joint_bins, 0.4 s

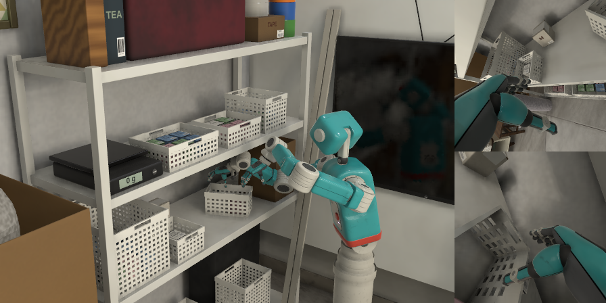R joints 62 37 -13 84 13 -81 19, 501 -328 116, 19 -25 -95, 90 -35 27, 63, tips 10 -8 81, 14 69 82, 2 69 83, -8 70 80, -19 69 68. L joints 126 9 -83 89 -104 94 -102, 402 -41 221, 0 0 -100, -100 0 0, 63, tips 10 8 81, 14 -69 82, 3 -70 83, -8 -70 80, -19 -69 68. Torso joints 135. Camera 741 1716 932, -13 -94 -31, -99 14 0

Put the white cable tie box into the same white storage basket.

168 123 114 59 105 157 117 255 128 128 128 128 128 128 128 128 128 128 128 128 128 128 128 128 128 128 128 128 128 128 255 128 128 128 128 128 128 128 128 128 128 128 128 128 128 128 128
